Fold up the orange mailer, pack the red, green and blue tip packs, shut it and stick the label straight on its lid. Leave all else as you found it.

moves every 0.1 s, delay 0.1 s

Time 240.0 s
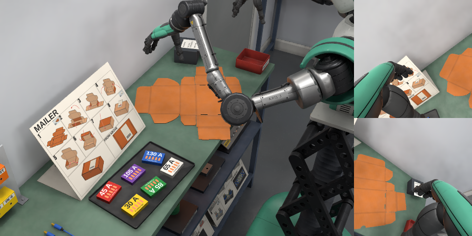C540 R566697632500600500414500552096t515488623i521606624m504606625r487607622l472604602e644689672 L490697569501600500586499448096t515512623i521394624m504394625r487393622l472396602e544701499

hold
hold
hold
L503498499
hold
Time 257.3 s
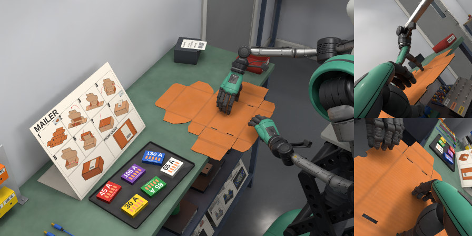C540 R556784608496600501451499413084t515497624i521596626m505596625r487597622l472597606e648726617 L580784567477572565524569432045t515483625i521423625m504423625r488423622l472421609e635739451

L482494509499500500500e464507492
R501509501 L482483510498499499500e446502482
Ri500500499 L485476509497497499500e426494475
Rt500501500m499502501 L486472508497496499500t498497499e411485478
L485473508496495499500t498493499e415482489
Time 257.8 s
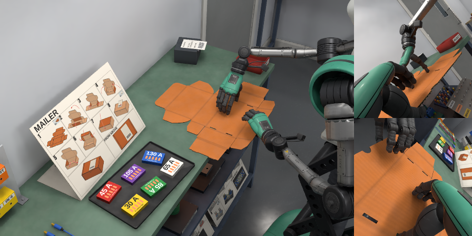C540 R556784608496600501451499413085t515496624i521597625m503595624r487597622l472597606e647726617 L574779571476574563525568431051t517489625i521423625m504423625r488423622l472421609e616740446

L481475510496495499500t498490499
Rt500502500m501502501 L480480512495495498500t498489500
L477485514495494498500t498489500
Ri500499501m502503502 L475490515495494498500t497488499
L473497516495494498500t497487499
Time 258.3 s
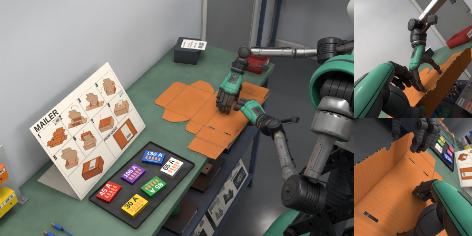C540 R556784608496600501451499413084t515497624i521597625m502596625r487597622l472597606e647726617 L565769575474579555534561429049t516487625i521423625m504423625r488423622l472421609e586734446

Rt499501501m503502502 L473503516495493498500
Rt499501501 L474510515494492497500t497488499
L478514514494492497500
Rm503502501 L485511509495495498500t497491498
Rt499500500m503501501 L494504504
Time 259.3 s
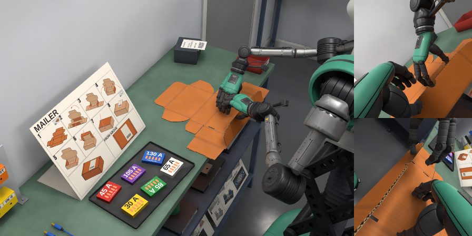C540 R556784608496600501450499413083t516498625i521595626m503597625r487597622l472597606e648726617 L558769578476589538547545424038t514476623i521423625m504423625r488423622l472421609e574734456

L487477477489493492500t499503501
L486484485491495494500t500504501
Rt500506500i500498500 L493493494495498497500t501504500
Rt500505500i500499500 Lt502503500
Rt500504500m500498500
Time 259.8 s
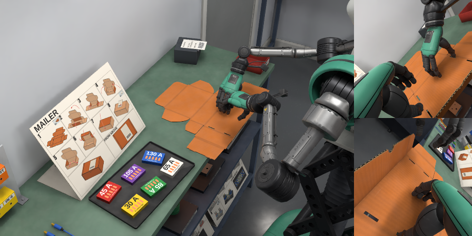C540 R556784608496600501451499413082t515498625i521594625m504597625r487597622l472597606e647726617 L555762569482595525555531423043t514481624i521423625m504423625r488423622l472421609e568727453

Rt500503500i500500501 Lt501501500
Rt500502500m501499500
Ri501501500
Rt500500501 L498502501
hold
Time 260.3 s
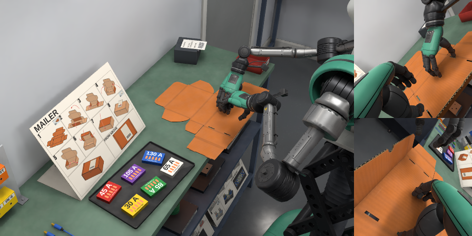C540 R556784608496600501451499413082t515499624i520595626m504596625r487597622l472597606e647726617 L555762570482595525555531423044t515482624i521423625m504423625r488423622l472421609e568727453

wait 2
Rm500501501
hold
R502506500500500499500t500501500 L488502500499501499500t500499500m500501500r500502500l500502500
R501498501500502499500 L464507497497503498500t501493499i500503500m500502499
R503493498500505499500t500502499 L442510495495504497500t500499500i500501500m500501500
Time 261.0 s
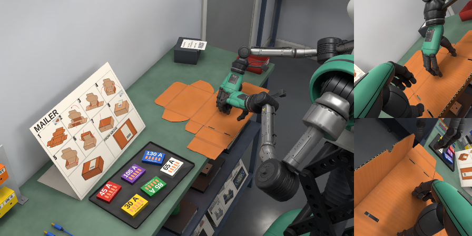C540 R556784608496600501451499413082t515499625i521595625m504595625r487597622l472597606e647726617 L554762569482595525555530422044t515482624i521423625m504423625r488423622l472422609e568727453

R507489493500509499500t500502500i500499500m500499500 L433510494494505496500t500492499i500504499m500502499
R515491486499512499500t500497499i500501500m500500499 L434509493494505496500t500502500i500501500m500501500
R523494481498515499500m500500499 L435509493494505496500
R525498480497515499500m500501500 L442509494496508497500t500504501i500499501
R521500483498512499500 L454508496500514498500
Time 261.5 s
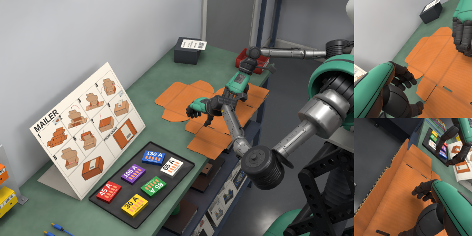C540 R563781603498600500435499424083t515498624i521596625m504596625r487597622l472597606e658730619 L521769566491598515549517414038t515479624i521426625m504426625r488425622l472423609e558716455

R513502489498508500500 L469507498505519500500
R506503494 L484505500509522502500
R502504499 L494505501511523503500
R500503500 L498504503511524503500
R500504500 L499504504512526503500e509528516
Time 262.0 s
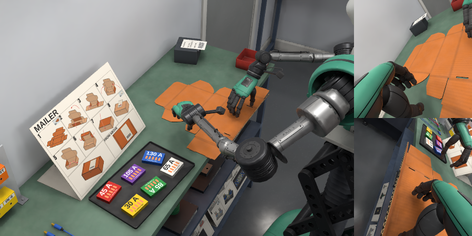C540 R567782599498600498428498431084t515497624i521596625m504597625r487597622l472597606e667734620 L510772567496596528517528405040t515481625i521426626m504426625r488425622l472423609e553712458

R500504500 L500503505513527503500
R500508500 L500504503511523502500
R500509500501500501500 L499502503509518502500
R501508499504500506500 L500504502507514501500
R504506499507500512500 L501506501506511500500
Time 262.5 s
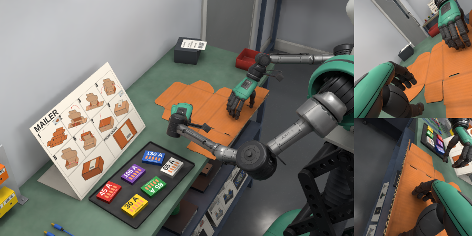C540 R567784599497600499428497431085t515496624i521596625m505596625r487597622l472597606e667735619 L510773569506589545480545413040t515481625i521426626m504426625r488425622l472423609e556723468

R505507498509500515500 L501507501504510500500
R504506499509500515500t500501501 L500507501504510500500
R502505499506500510500t500501501 L500509502505513500500
L499510502507515499500
Rt501502500 L500511503507515499500
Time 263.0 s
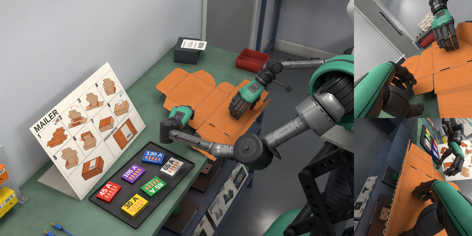C540 R568785598476597511429491430085t515497625i521596625m504596625r487597622l472597606e677737618 L511776569515585550466552422040t515481625i521426626m504426625r488425622l472423609e555726479

Rm499501501 L502509504506514499500
L507506511503509500500
Rm499502501 L510502517
L512502520
L510500518
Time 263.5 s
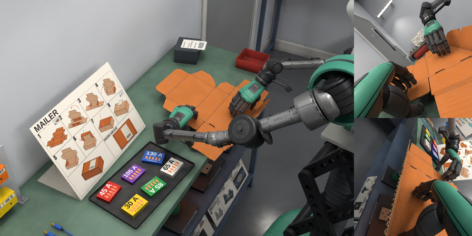C540 R568785598476596511429490430084t515497624i521596625m504596625r487597622l472597606e678737618 L514779575525581554452558434040t515481625i521426626m504426625r488425622l472423609e553722497

L506500512
R500504501t501503501
hold
Rm499502500
hold
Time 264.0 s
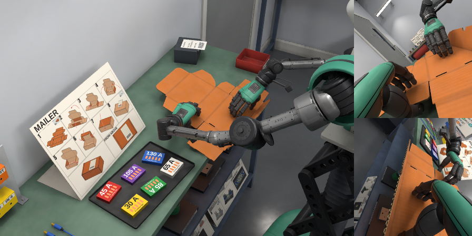C540 R568785598475596511429490430084t515497625i521596625m504596625r487597622l472597606e678737618 L517779578525581553453558434041t515481625i521426626m504426625r488425622l472423609e554724497

Lt500499500i500501500r500501500l500501500
Rm500502500 L499500499i500506500m500504501r500505500l500505500
L498498497
L497496496i500506500m500505500r500505500l500505500
Rt500502500 L497496496i500506500m500506500r500505500l500505500
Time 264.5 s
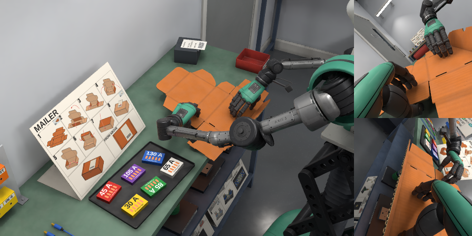C540 R568785599475596511429490430084t515498625i521596625m504597625r487597622l472597606e678737618 L516779578525581553453558434036t515481625i521431626m504429626r488429622l472427609e554724497

Rm500501501 L497496496499500499500i500506500m500506500r500505500l500505500
L497496496i500506500m500505500r500505500l500505500
L497496496i500506500m500506500r500505500l500505500
L497496496499500500500i500506500m500506500r500505500l501505500
L498497496i500506500m500506500r500505500l501505500
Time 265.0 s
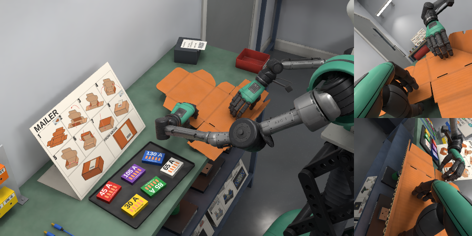C540 R568785598475596511429490430084t515497624i521596625m504597625r487597622l472597606e678737618 L515777576526581553453558433027t515481625i521439626m504437626r488437622l472435609e553724495

Li500507500m500506500r500505500l500505500
Rt501501500 Li500507500m499506500r500505500l500505500
L499500501m499506500r500505500l500505500
Lt500496499i500503499r500506500l500506500
Lt501486498i500506497m500502498r500509500l500508500
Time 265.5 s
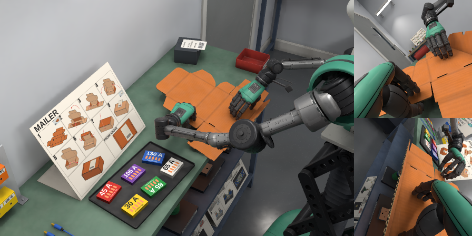C540 R568785598475596511429490430084t515497624i521596625m504596625r487597622l472597606e678737618 L515776575525582552453557433018t515481625i521448626m504447626r488444622l472443609e553724494

L501495501496500502500t502475494i499511495m501503497
R499503501500500498500 L505487504490499505500t503465488i499515492m501507495e497497476
R499503501499500496500 L507486507485499506500i498514492m501509495r501507497e494492477
R499503501497500494500 L506491510482499505500t503473490i498519491m501510496r501508496l500502500
R499502502495500492500m500501500 L503497512481499504500i499521490
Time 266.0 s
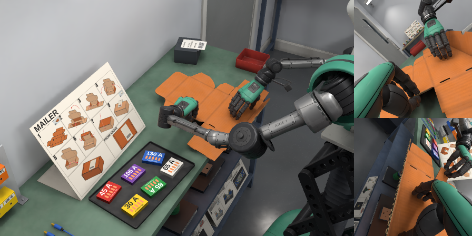C540 R568785598478597510429491430084t515497624i521596625m504597626r487597622l472597606e677737618 L517772576520590540450544425000t515465622i520452624m504449623r487453622l472450609e552722487

R498502502495500490500t501502501 L503499514480500504500i497522489m500510496r501502499
R498502502495500489500 L504502514480500505500t502473489i497522488m500511496
R498502502495500489500 L505503515480501505500i497522488r500499501
R498498502495500491500m499500500 L504504514483501504500
R498491502496500493500t500501500 L503503511486501502500t503472488m498510495
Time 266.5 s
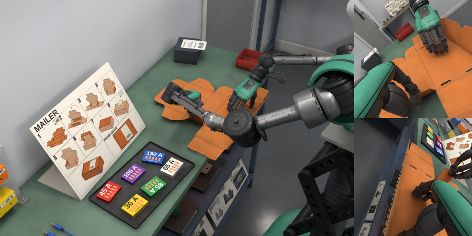C540 R567785599493600502428496430084t515498625i521596625m504597625r487597622l472597606e670735619 L518773582513599508448513416000t516466623i521454624m508453625r489457620l472451609e548716494

R488489507499493493500m499499500 L502502507492500502500
R472491514501483493500t500499500m500499500 L501500503496500501500
R468497515501480495500
R476504510501485497500 Lm503508496
R489512505501493498500
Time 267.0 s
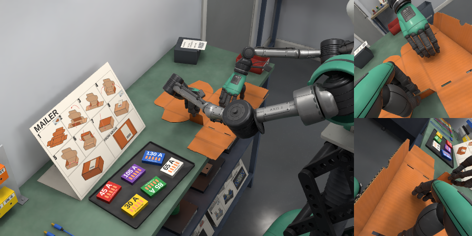C540 R558782603504600500444502417084t515498625i521596625m504597625r487597622l472597606e652728618 L519774584511599497447503415000t516466623i521454624m502453625r488457620l472451609e548714502

R497514502
R501512501 Lm498509494
R503512502
hold
Rm500501503
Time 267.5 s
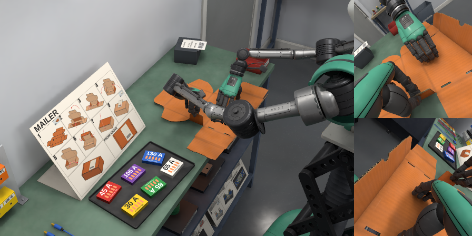C540 R556784604502600499447501415084t515498625i521596625m504596623r487597622l472597606e646726615 L519774584510599497447503415000t516466623i521454624m508453624r488457620l472451609e548714502

R502510501502500497500
Ri499500500m499501503 L499500500500500500500
hold
Rm499502503
Rm499503503 L500500500501500501500
L503499498504500506500
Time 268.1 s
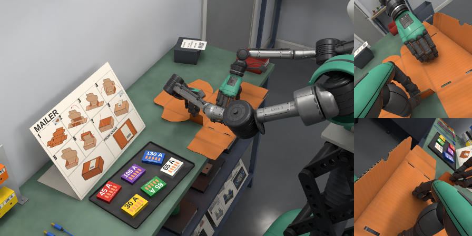C540 R556784604502600499448500415083t515497625i521596625m504595625r487597622l472597606e646726615 L519774584510599498447503415000t516466623i521454624m508453624r488457620l472451609e548714501

L507497495507500512500
L509497494508500515500
Rm498504502 L510497493509500515500t504471488m498510495
L510498494509500515500
L511499493509501515500
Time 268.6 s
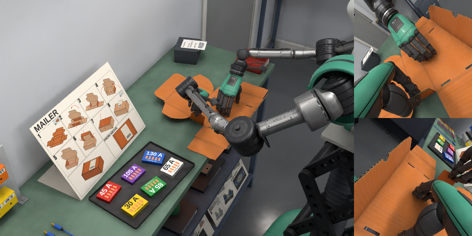C540 R556784604502600499448500415083t515497625i521596625m504595625r487597622l472597606e646726615 L521772582491599509447503415000t516466623i521454624m507453625r488457620l472451609e548716486

Rm498505502 L511500493509501515500i497521488m501506497
L511500493509500515500m502504497e505496467
L512502493510500515500
Rm498505502 L512503493510500515500
L512504493509501515500m501507497
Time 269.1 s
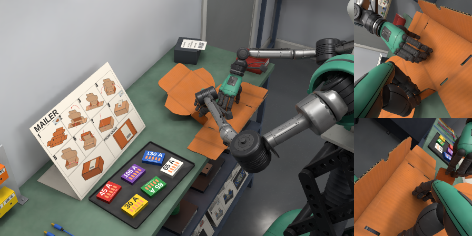C540 R556784604502600499448500415084t515497625i521596625m504596625r487597622l472597606e646726615 L526771580466591524446503416000t515466623i521454624m503453625r488457620l472451609e551716470

L511505493508501516500
L511506493509501516500
Rm498506502 L511507494508501514500
L507506496505500508500
L503504498502500503500
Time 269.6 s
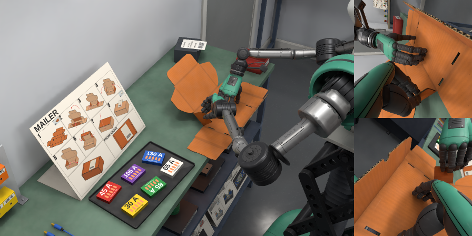C540 R556784604502600499448500415084t515497625i521596625m504596625r487597622l472597606e646726615 L531772577443572539445502416000t515466623i521454624m503453625r488457620l472451609e555717459

hold
hold
Li497519490m498491502r500493501l499494500
Rm498507502 Lm499493501
Rm498507501 Lt504472488m499491502r501493500l499494500
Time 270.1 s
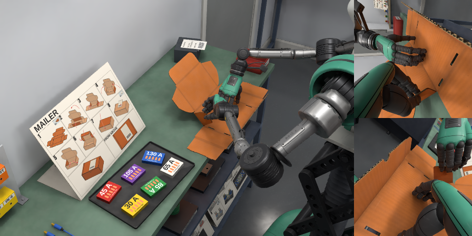C540 R556784604502600499448500415084t515497625i521596625m504596625r487597622l472597606e646726615 L531772577442571540445502416000t515465623i521453625m502450626r488454620l472449609e556717458

Lt504474488m498485505r501486505l500494500
Li497521489m498485505r501486505l500493500
Lm498485504r500486505l500493500
R501511501m499507501 Lm498485502r500485503l500492500
Lm498486501r500485502l501493500
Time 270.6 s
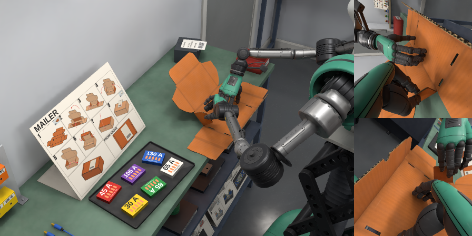C540 R556784604502600499448500415084t515497625i521596625m504596625r487597622l472597606e646726615 L531772577442571540445502416008t516464623i521453625m500430632r489436626l471439609e557717458

Lm497486501r500486501
Lm497487500r500487500
hold
hold
hold
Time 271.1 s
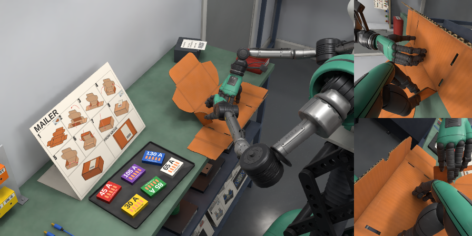C540 R556784604502600499448500415084t515497625i521596625m504597625r487597622l472597606e646726615 L531772577442571540445502416018t515464623i521452625m497409633r488419627l472433609e557717458

R501511499504501499500m498506502 L502504500493496497500
R500511498505500500500 L505505500486493495500
R500512498505500501500 L507506501483490494500
R500512498505500501500 L506506500482490494500
R500512499505500502500 L506507499482490493500
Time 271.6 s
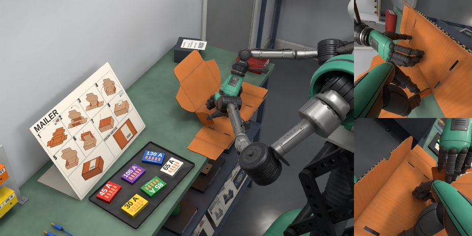C540 R556784604497600501448500415083t515497625i521596625m505595626r487597622l472597606e648727616 L533773576443579522453491412019t515464623i521452625m497408633r488417627l472433609e556720462

R501512499506500502500m497509501 L505509499481492493500
R501512499506501502500 L506511499481493492500
R501512499505501501500m496510501 L505512498481494492500
R500512500504501500500m497511501 L505513498480494492500
Ri501500500m497511500 L505513498481496492500
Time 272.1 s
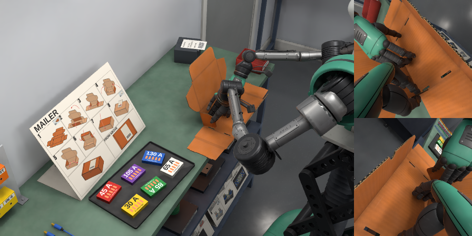C540 R556784603490599506448500414083t515497625i520596625m504594626r487597622l472597606e652729617 L536776575452587490462470413020t516465623i521452625m497408633r488417627l472433609e554723475

Rm498511500 L504513498487497494500
R500512500504501497500 L501513498
Rt499500499m500503499 L499512498
Rm502494499 L498512499
Rm502492499
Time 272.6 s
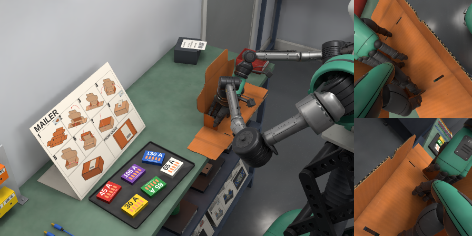C540 R556784603489599507448500414088t515498625i521596625m502605626r487597622l472597606e652730617 L538780574458588477463461416021t517466623i521453625m497408633r488417627l472433609e554725483

Rm502493500 L497510499i498519491m498491498r501488498
Lr501488498
Lm498490498r501488498
Lm497487498r501487498
Lm496485498r501487498
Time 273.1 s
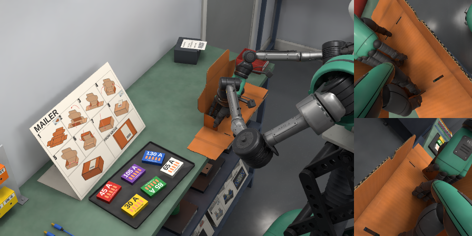C540 R556784603489599507448500414084t515497624i521596625m504597625r487597622l472597606e652730617 L538780574458588478463461416022t518466623i521453624m497406631r487412626l472433609e554725482

Ri501501500 Lm496485498r501487498
R501506500t500508500i501494500m500494500r500495500l501484504
R504493498t500513500i500488500m500489500r500489500l501479504
R509485501499505497500t500514500i501487500m500488500r500488500l501480503
R516483511493514498500t500513500i500487500m500488500r500488500l500487500
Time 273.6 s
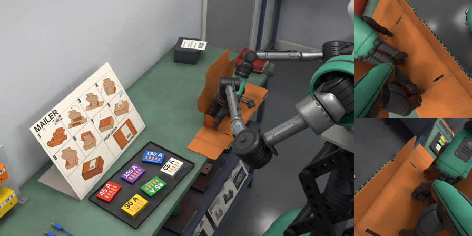C540 R557782602491599508448502415068t515506624i521588625m504589625r487590622l473581609e653730617 L538780574458588478463462415023t517466623i521453625m496404631r485402625l472433609e554725482

R523489520488522497500t500512500i500488500m500488500r500488500l500496500e536504514
R525493525485526497500t500511500i500488500m500488500r500488500l500496500
R525494526484528497500t500509500i500488500m500488500r500488500l500497500
R526495526483528497500t500508500i500495500m500495500r500495500
R524495526483528498500t500502500i500496500m500495500r500495500
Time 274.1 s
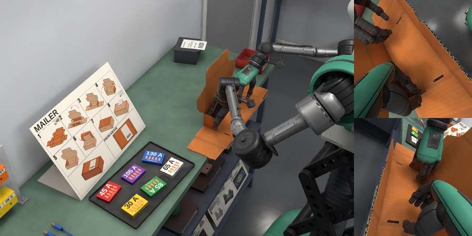C540 R569777611494599489419488443033t515522624i521570625m504571625r488572622l472571609e670732623 L538780574458588478463462415023t517466623i521453624m496404631r485401625l472433609e554725482

R519497526484528499500t500502500m500497500r500497500
R512499525486529501500t500501500i500498500m500498500
R504500525488530502500t501511498i500494499m500497499
R499501524489530503500t500501500i500499500m500499500
R497501524490530503500t501507498i500496499m500497499
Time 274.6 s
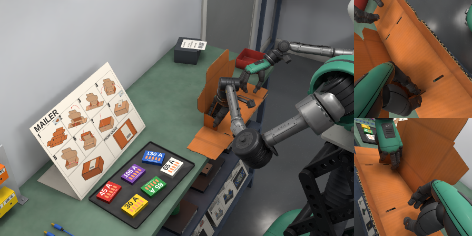C540 R576775623481594470403478493022t515529623i521565625m504567625r488568622l472570609e688734622 L538780574458588478463462415023t517466623i521453624m496404631r485401624l472433609e554725482

R497502523490530503500t499496501i500503500m500501500
R497501523490531503500t500497501m500501500
R497502523490531503500i500503501
R496501522490530504500
R497502518492524503500
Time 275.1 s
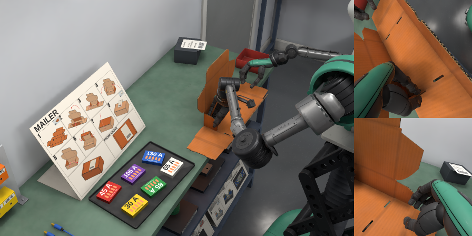C540 R575774633462587469412476542025t515527624i521567625m504567625r488568622l472570609e696737616 L538780574458588478463462415023t517466623i521453624m496404631r485401624l472433609e554725482

R497502510496513501500
hold
hold
hold
R499501501500500500500
hold
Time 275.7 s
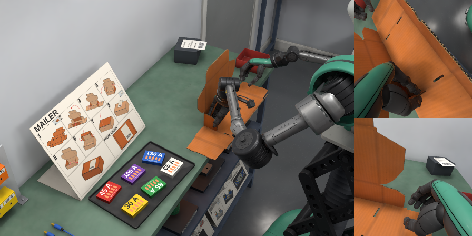C540 R574774637453584472424477561026t515527624i521567625m504567625r488568622l472570609e695742610 L538780574458588478463462415023t517466623i521453624m496404631r485401624l472433609e554725482

R490505504500501501500
R473511511499503504500
R465513505499503505500
R469509490500502503500
R487504476504501499500
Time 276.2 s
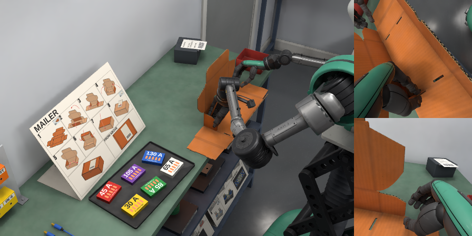C540 R566777639448581472427475563026t515527624i521567625m504567625r488568622l472570609e688743609 L538780574458588478463462415023t517466623i521453625m496404631r485401624l472433609e554725482

R507500472508500496500
R517499472512499491500
R514499469515498484500
R505500465517498481500
R497501464518498481500i500497499
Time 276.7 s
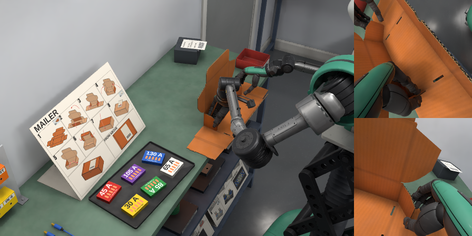C540 R569778625461591488422475558027t515527624i521569626m504567625r488568622l472570609e689748599 L538780574458588478463462415023t517466623i521453625m496404631r485401624l472433609e554725482

R488502466518499486500
R480501471517499492500
R475503478515500498500i501498500e479502491
R472504487511500504500e483498502
R477497493506500506500e489496512
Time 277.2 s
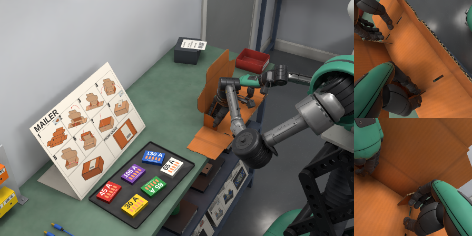C540 R563778612476596513418473551025t515526624i521566625m504567625r488568622l472570609e679751590 L538780574458588479463462415023t517466623i521453625m496404631r485400624l472433609e554725482

R489485495i500501500e495496513
R504472498498497497500i500502500
R518464503494492489500
R533468509492489486500
R547482513493488487500
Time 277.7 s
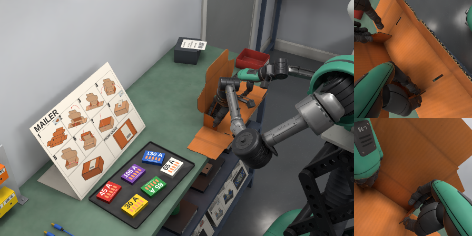C540 R563767610478597512415475546026t515526624i521567625m504567625r488568622l472570609e677749597 L538780574458588479463462415023t517466623i521453625m496403631r485400624l472433609e554725482

R554497514495489489500
R555505514496491490500
R546513510496493491500
R532525504497496493500
R512530503498499496500
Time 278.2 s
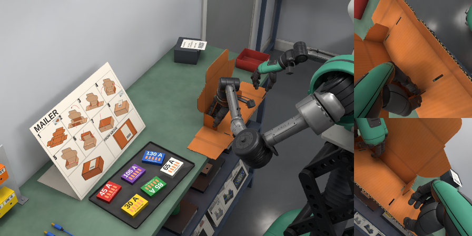C540 R588768615492600503406492533026t515526624i521567625m504568625r488568622l472570609e695743608 L538780574458588478463462415023t517466623i521453625m496404631r485400624l472433609e554725482

R494527506499500498500
R480517511
R472509515
R466503512499500499500
R464502505499500497500t500501500
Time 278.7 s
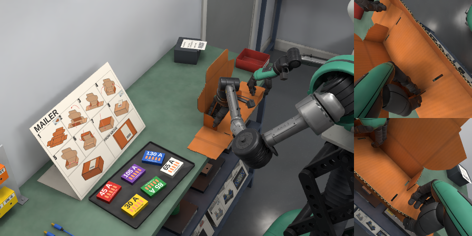C540 R583777619495600502406495533028t515525625i521567625m504568625r488568622l472570609e693743608 L538780574458588479463462415023t517466623i521453625m496403631r485400624l472433609e554725482

R464501494499500496500
R467502485498500494500t501503499
R473502478497500493500
R479503474497501491500i500504501
R487502470497502491500t508503500i499505501
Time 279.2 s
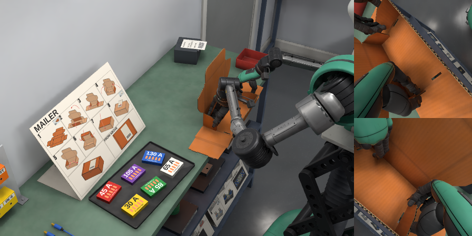C540 R569777613504600498405505532026t506524623i522563624m504568625r488568622l472570609e674744607 L538780574457588478464461415023t517466623i521453625m495403631r484400624l472433609e554725482

R496501470497504490500t510505501i499502501r500499500l500499500
R502496477498502492500t503506499i499496499m500499499r500500499l500499500
R498486488500500497500t502508498i500494498m500497499l501500500
R498475501502495505500t501497501i500501500m500500501r500501500l500501500
R503466512503490513500t500493502m500501501
